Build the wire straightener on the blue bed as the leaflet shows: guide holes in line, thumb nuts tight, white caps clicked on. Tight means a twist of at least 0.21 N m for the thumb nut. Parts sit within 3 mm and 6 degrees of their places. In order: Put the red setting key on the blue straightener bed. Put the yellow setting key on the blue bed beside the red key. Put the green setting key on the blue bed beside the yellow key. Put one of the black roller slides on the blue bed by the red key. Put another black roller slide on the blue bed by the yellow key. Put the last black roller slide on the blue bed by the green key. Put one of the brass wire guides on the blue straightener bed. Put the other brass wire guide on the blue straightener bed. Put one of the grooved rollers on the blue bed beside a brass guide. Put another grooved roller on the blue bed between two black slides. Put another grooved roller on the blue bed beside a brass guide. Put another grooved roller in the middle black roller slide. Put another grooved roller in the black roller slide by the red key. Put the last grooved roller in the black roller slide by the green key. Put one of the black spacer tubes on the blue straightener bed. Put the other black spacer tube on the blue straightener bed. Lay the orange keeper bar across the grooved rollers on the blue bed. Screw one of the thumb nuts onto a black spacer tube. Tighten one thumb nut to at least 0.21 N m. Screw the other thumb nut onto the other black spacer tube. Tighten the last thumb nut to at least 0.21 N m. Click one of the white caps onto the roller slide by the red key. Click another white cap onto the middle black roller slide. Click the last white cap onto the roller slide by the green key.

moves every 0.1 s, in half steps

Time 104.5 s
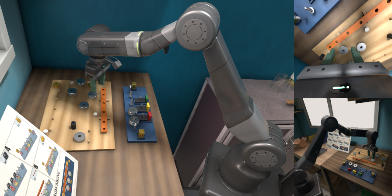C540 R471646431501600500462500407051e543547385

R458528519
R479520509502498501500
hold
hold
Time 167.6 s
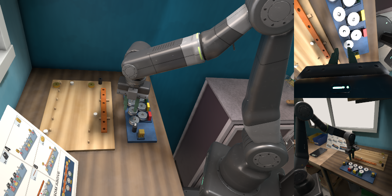C540 R509641399500600500600500491027e571524368

R441494592500516500500
R441498592500516500500
R440502593502516501500
R441504592502516501500
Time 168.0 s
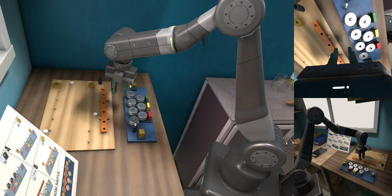C540 R494641421500600499598500478030e560532379

R441506592502518501500
R440508590502518501500
R441512589502516501500
R442516587500516500500
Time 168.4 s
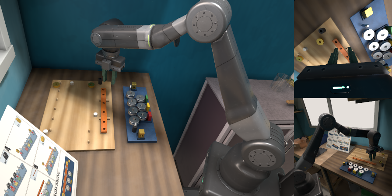C540 R482643441500600500594500466030e548544390

R445522584500516500500
R450526575502514501500
R466528553502510501500
R481524529502506501500
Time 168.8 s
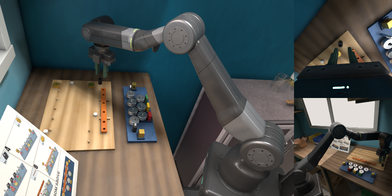C540 R471648457500600499590499457030e539560400

R493514512
hold
hold
hold
hold
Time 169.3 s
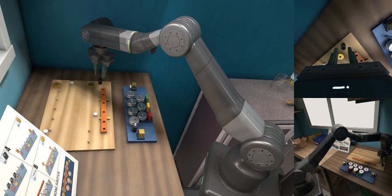C540 R470650459500600500590500456030e538562402

hold
R503498497
hold
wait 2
R501508498
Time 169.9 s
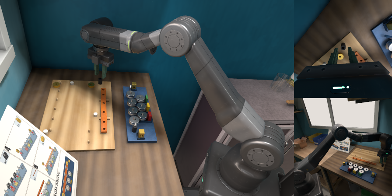C540 R470650458500600500590500456030e538562401

R503518497
R503528497
R501528498
R501524498
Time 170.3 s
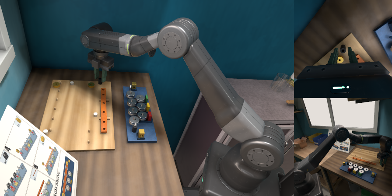C540 R470656458500600500590500456030e537564402

R501516498
R501508498
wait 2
R501498498500500500471
hold
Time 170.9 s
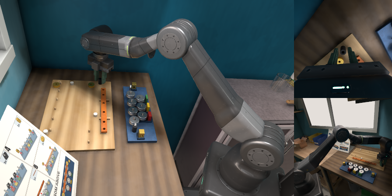C540 R470658458500600500590500456030e536565402

hold
hold
hold
hold
R501496498
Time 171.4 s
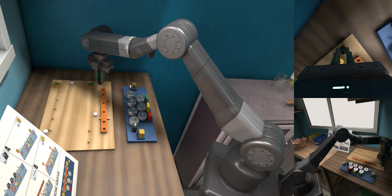C540 R470658458500600500590500456016e536565402

R501480498
R504458498
R518434494500490500500
R536422488500480500500
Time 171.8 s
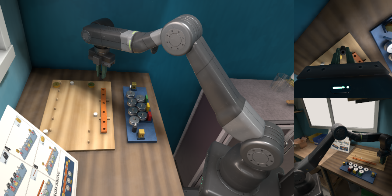C540 R472651458500600500591500458016e539561401

R562430479500474500500
R583448473500472500500
R597468469500470500500
R600484469500470500500
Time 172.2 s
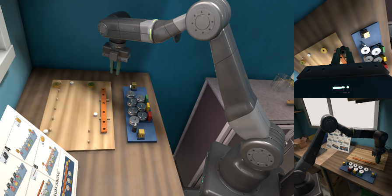C540 R490639452499600500598501480016e551544396

R595498470501472498500
R586506473500476497500
R565512479498482499500
R540514487500488500500
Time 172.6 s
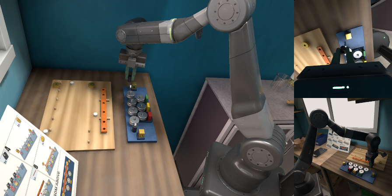C540 R506641447500600500600500496016e562534392

R519508493
hold
R501498498
hold
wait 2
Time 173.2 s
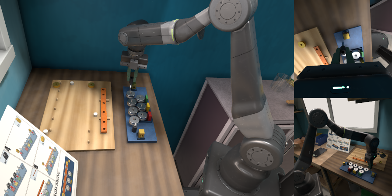C540 R507642447500600500600500497016e563534391

R501506498
R503512497
R503514497
R501512498
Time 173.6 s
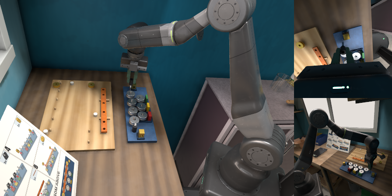C540 R507644446500600500600500497016e562534392

hold
hold
hold
R501512498
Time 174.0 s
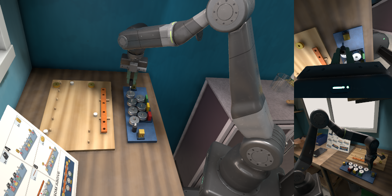C540 R507645447500600500600500497016e562535392

R501528498
R501540498
R501540498
R503536497
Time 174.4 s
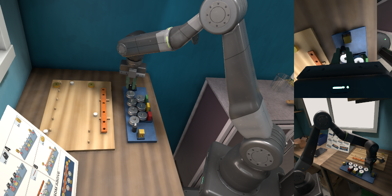C540 R507654447500600500600500497016e559538394

R503528497
R501516498
hold
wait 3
R501500498500500500510
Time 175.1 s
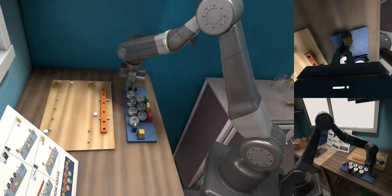C540 R507657446500600500600500497016e557539395

hold
hold
hold
R501490498
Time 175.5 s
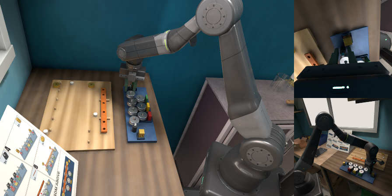C540 R507657446500600500600500497026e557539395

R501474498
R501456498
R501442498
R490442484500496500500
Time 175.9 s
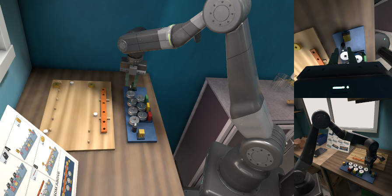C540 R507647446500600500600500498026e560536393

R471452457500492500500
R452470433500490500500
R441486421500488500500
R439500417500486500507
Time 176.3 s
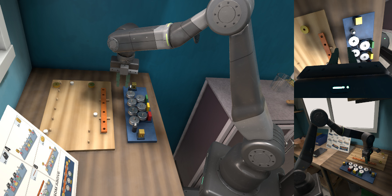C540 R496642432500600500600500506026e559534385

R440510419500486500500
R444516421500486500500
R448524428499488502500
R461528447499490502500
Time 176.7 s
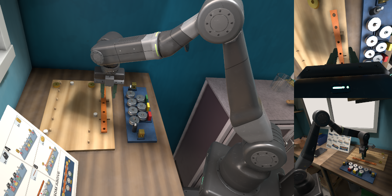C540 R484646417500600500599500515033e552537378

R477528468
R490522484500496500500
hold
hold
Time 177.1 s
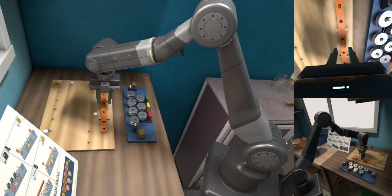C540 R482650414500600500598500518033e549539377

hold
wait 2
R502500501
hold
hold
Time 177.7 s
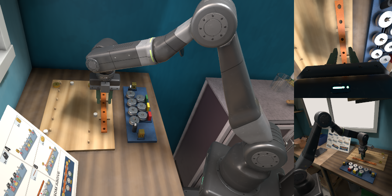C540 R482650414500600500598500518033e549539377

R503498500
hold
R503500500
R503508500
R503520500
R501530498
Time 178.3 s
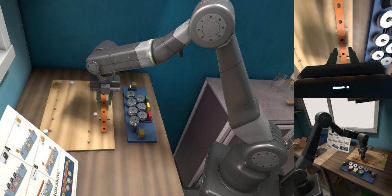C540 R482653414500600500598500518033e548540377

R501534498
R503528500
R503520500
R503510500
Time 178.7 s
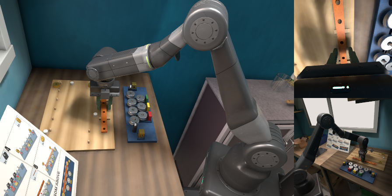C540 R482659414500600500598500518033e545542378

hold
R500498500
R500498500500500500467
hold
hold
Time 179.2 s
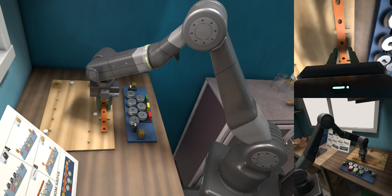C540 R482659414500600500598500518033e545543378

hold
hold
hold
R503496500
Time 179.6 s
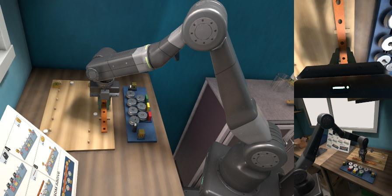C540 R482659414500600500598500518022e545543378

R501482498
R501464498
R501448498
R507438501
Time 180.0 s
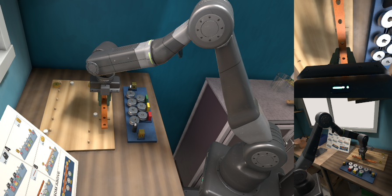C540 R482652414500600500598500518022e548540377

R530436504499502502500
R559442508
R583460513500502500500
R595480512
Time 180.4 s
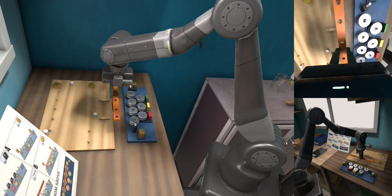C540 R493642415499600500599501517022e559532376

R593498513500502500500
R583506510500502500500
R562510507
R537512502
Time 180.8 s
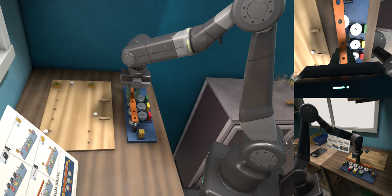C540 R511644418499600500599501516022e569526376

R517508501501502498500
hold
R501496498500500500500
R501496498
hold
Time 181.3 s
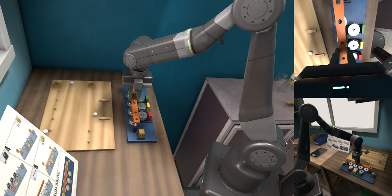C540 R512645418500600500599500515022e569526376

hold
R501504498
R501512498
R501514498
R503510500
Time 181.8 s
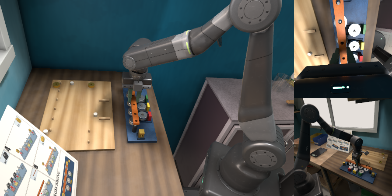C540 R512647418500600500599500515022e568527377

R503504500
hold
hold
R501502498
